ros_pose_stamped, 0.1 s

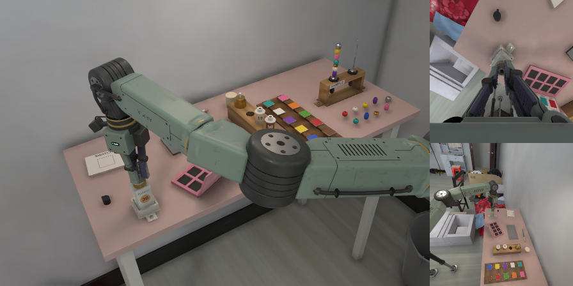R 671 459 118, -1 1 -100, 61 -79 -1, 12. Base. Camera -4 620 728, 68 -38 -63, -53 -85 -7
pose: {position: {x: 0.6706, y: 0.4595, z: 0.1179}, orientation: {x: -0.946, y: -0.324, z: 0.003, w: 0.005}}
gripper: {position: 0.0117}
base: {forward: 0.0000, left: 0.0000, turn_left: 0.000}

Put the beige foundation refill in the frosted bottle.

gripper: {position: 0.0269}
base: {forward: -0.0002, left: 0.0000, turn_left: 0.000}
